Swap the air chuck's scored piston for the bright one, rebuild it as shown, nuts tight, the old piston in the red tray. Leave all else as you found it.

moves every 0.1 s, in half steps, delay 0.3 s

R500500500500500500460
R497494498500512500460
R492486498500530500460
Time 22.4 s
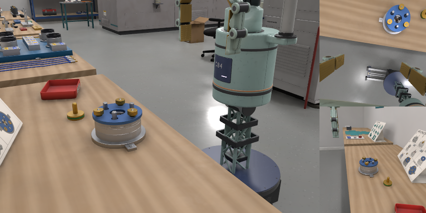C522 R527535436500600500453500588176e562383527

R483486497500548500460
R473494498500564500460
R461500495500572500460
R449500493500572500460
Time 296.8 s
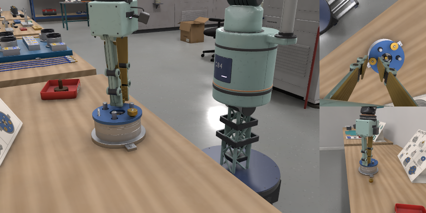C522 R472569449500600500472500404033e524407521

R500500500500448500500
R500500500500480500500
hold
R500500500500502500484
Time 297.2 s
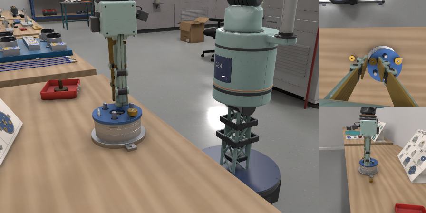C522 R473569449500600500531500405033e524406521

hold
hold
hold
hold
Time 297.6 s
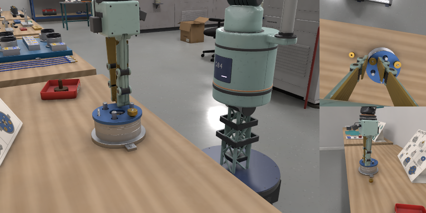C522 R473569449500600500546500411031e524406521

R500500500500500500492
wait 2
R500500500500534500500
R500500500500568500500
R500500500500578500500
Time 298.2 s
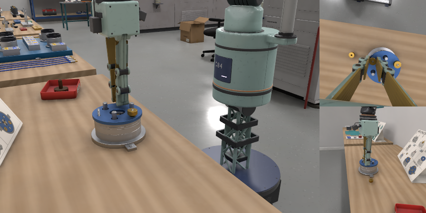C522 R473569449500600500546500411023e524406521

R500500500500578500500
R500500500500578500500
R500500500500578500500
R500500500500578500500
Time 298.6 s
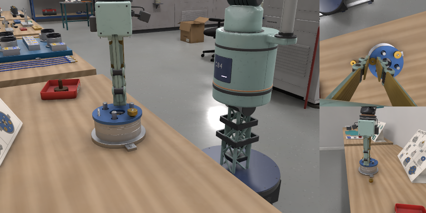C522 R473569449500600500499500400023e524406521

R500500500500578500500
R500500500500578500500
R500500500500578500500
R500500500500578500500
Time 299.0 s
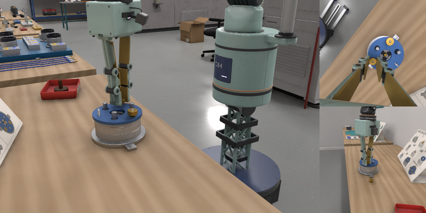C522 R473569449500600500442500418023e524406521

R500500500500578500500
R500500500500578500500
R500500500501578498500
R500500500501580498500
